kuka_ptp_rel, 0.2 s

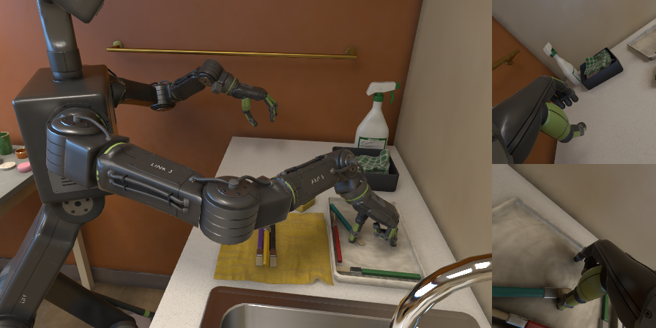R joints 77 44 -81 72 48 -65 62, 652 -340 930, 2 -1 -100, 90 -43 2, 55, tips 14 -2 126, 15 91 127, 6 44 72, -10 40 64, -21 39 57. L joints 58 44 -47 118 39 -74 40, 543 139 1067, 33 -10 -94, -89 29 -35, 41, tips 15 -19 124, 21 -75 125, 4 -75 125, -13 -76 122, -28 -77 109. Torso joints 439. Base. Camera 156 -904 1483, 27 85 -46, 95 -30 0

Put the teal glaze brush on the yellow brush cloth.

R: PTP_REL {A1 0.05, A2 -0.78, A3 0.07, A4 -1.22, A5 0.07, A6 0.24, A7 -0.42}
R: GRIP(45.3)
R: SET_thumb({thumb_x 0.8, thumb_y 1.0, thumb_z 0.3})
R: SET_index({index_x 0.9, index_y -1.1, index_z -0.4})
R: SET_middle({middle_x 0.0, middle_y 0.1, middle_z -2.5})
R: SET_ring({ring_x 0.1, ring_y -0.1, ring_z -2.5})
R: SET_little({little_x 0.0, little_y 1.1, little_z -1.2})
L: GRIP(40.9)
